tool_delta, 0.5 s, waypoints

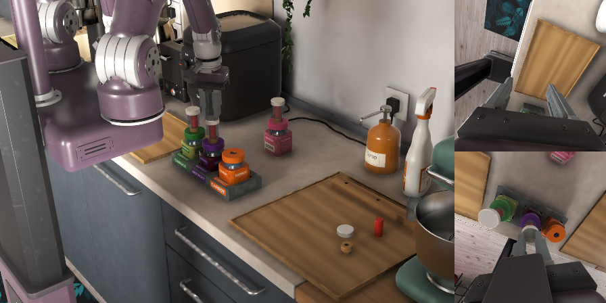R -75 717 1636, 0 100 1, 95 0 -32, 22. L -337 735 1848, 0 100 -1, 70 1 71, 69. Base. Camera 914, -2 46 89, 100 5 0

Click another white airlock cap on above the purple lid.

R499499513 L500500500 B500500500
